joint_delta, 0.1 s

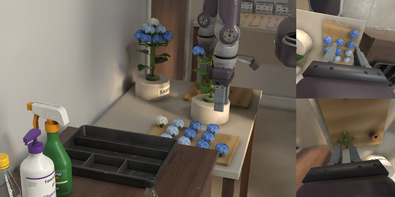R joints 14 53 27 85 0 15 -14, 441 -282 806, -1 0 -100, 0 100 0, 26. L joints 20 13 52 114 1 1 -24, 279 269 891, 0 0 -100, 4 100 0, 54. Torso joints 772. Base. Camera 88 1640 1446, 28 -89 -37, -95 -30 2

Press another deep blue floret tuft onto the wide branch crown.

R500496517485499503501500 L576606507457501426422500 T502 B500500500
